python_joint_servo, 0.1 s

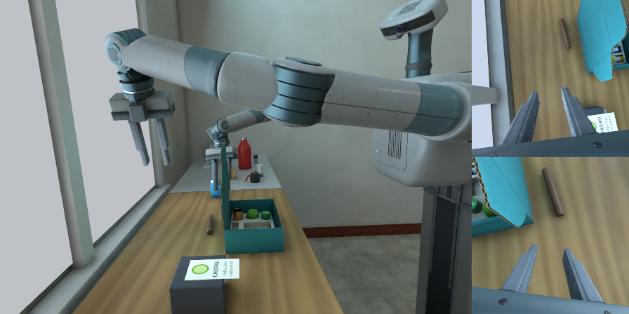R joints 95 49 -105 88 -66 64 -37, 664 -261 917, 2 41 -91, 93 -34 -13, 45. L joints 98 22 -74 47 -78 98 -61, 786 171 1125, 0 -37 -93, -100 0 0, 40. Torso joints 686. Base. Camera 571 852 1248, 3 -98 -18, -100 -2 -5
right.servo_j([1.656, 0.861, -1.831, 1.538, -1.157, 1.113, -0.645])
right.gripper.move(0.045)
left.servo_j([1.708, 0.387, -1.296, 0.818, -1.355, 1.716, -1.064])
left.gripper.move(0.040)
torso.move(0.686)
base.move(0.000, 0.000, 0.000)

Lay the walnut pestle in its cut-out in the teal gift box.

right.servo_j([1.548, 0.713, -1.732, 1.307, -1.036, 1.180, -1.004])
left.servo_j([1.708, 0.389, -1.295, 0.820, -1.354, 1.717, -1.063])
